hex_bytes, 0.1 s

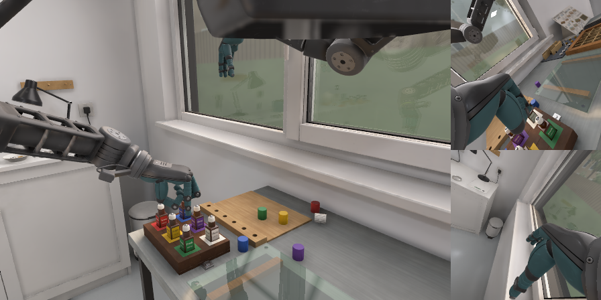R 5 11 1034, 0 100 0, -27 0 96, 96, tips 15 -12 123, 21 106 124, 4 106 125, -13 107 122. L -94 306 600, 31 95 4, -95 31 -10, 0, tips 21 -44 80, 18 -46 124, 6 -44 74, -10 -40 66. Camera 432, -1 27 96, 100 3 0

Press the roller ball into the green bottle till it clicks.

801800800800800800000800800800800800800800800800800800800800819826800800800FFF800800800800800800800800800800800800
